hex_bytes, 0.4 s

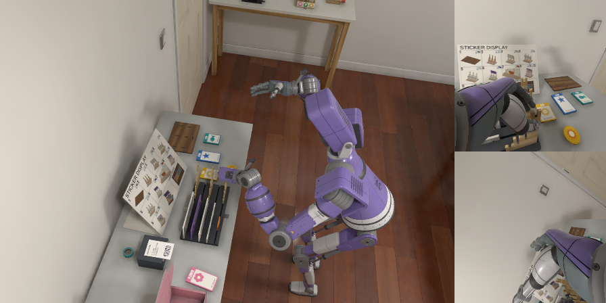R 209 1144 1336, -75 -6 -66, -65 29 70, 96, tips 15 -12 123, 21 106 124, 4 106 125, -13 107 122. L 72 1500 1162, 5 82 57, 99 4 -14, 25, tips 15 -27 124, 24 -66 125, 7 -67 125, -10 -40 66. Base. Camera 1675, 4 76 65, 100 -5 0

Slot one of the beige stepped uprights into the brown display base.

8008008008008008000008008008008008008008008008008008008007B880A919800800800D7A7FB7CD7FC7FF8408058008427FF800800800800800800
